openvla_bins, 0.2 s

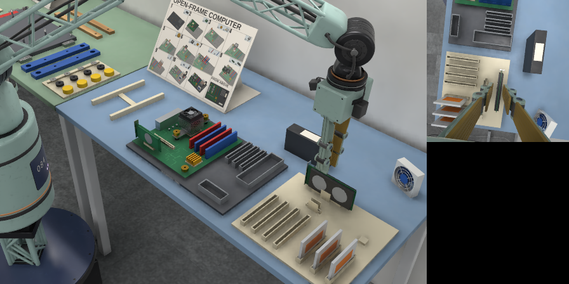R 298 48 1293, -3 79 62, 71 -42 57, 30. Base. Camera 1744, 1 -79 -61

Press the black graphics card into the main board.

135 130 126 128 128 128 43 128 128 128
